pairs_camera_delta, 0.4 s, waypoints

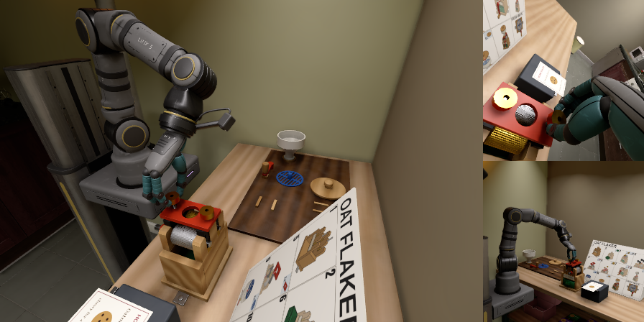R -127 65 411, 4 87 50, -59 42 -69, 18, tips 13 22 104, 18 52 105, 4 53 105. Base. Camera 453, -2 -86 -51

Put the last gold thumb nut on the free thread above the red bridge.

position x=+0 y=+4 z=+3 rotation rx=+0.2 ry=+4.8 rz=+3.0 grip=-15 thumb thumb_x=+1 thumb_y=+12 thumb_z=-3 index index_x=-1 index_y=-8 index_z=-3 middle middle_x=+0 middle_y=-5 middle_z=-2 | base forward=+0 left=+0 turn_left=+0.0
